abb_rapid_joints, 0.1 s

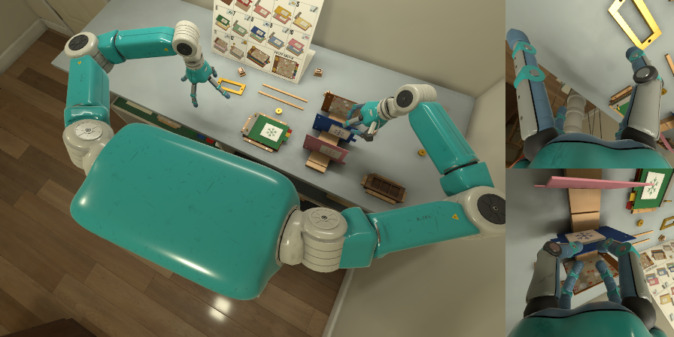R joints 56 76 -53 102 108 -70 -6, 459 -299 122, 3 45 -89, 77 56 31, 31, tips 0 -23 123, 22 0 123, 0 22 123, -22 0 123. L joints 70 58 -59 115 -93 95 66, 414 215 131, 1 0 -100, 100 -7 1, 124, tips 0 69 123, 92 0 112, 0 -69 123, -93 0 111. Torso joints 414. Base. Camera -28 -199 845, 29 19 -94, 38 -92 -6
T_ROB_R: MoveAbsJ [56.0,75.6,-53.2,102.0,107.8,-70.5,-5.5], vmax, fine, tool0;
T_ROB_R: g_MoveTo 31.4;
T_ROB_R: Set_thumb [0.0,-22.6,123.0];
T_ROB_R: Set_index [22.1,0.0,123.2];
T_ROB_R: Set_middle [0.0,22.2,122.9];
T_ROB_R: Set_ring [-22.4,0.0,123.1];
T_ROB_L: MoveAbsJ [69.9,57.8,-59.0,115.4,-93.0,95.0,66.4], vmax, fine, tool0;
T_ROB_L: g_MoveTo 124.0;
T_ROB_L: Set_thumb [0.0,68.5,123.4];
T_ROB_L: Set_index [92.2,0.0,112.1];
T_ROB_L: Set_middle [0.0,-68.9,123.1];
T_ROB_L: Set_ring [-93.4,0.0,111.1];
Set_torso [414.0];
Set_base [0.0,0.0,0.0];

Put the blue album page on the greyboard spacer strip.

T_ROB_R: MoveAbsJ [54.8,74.9,-53.6,101.7,106.7,-69.2,-6.0], vmax, fine, tool0;
T_ROB_R: g_MoveTo 31.9;
T_ROB_R: Set_thumb [0.0,-22.6,122.8];
T_ROB_R: Set_index [22.3,0.0,123.1];
T_ROB_R: Set_middle [0.0,22.6,123.0];
T_ROB_R: Set_ring [-22.8,0.0,123.2];
T_ROB_L: g_MoveTo 123.8;
T_ROB_L: Set_index [96.1,0.0,108.2];
T_ROB_L: Set_middle [0.0,-68.8,123.2];
T_ROB_L: Set_ring [-96.5,0.0,108.1];
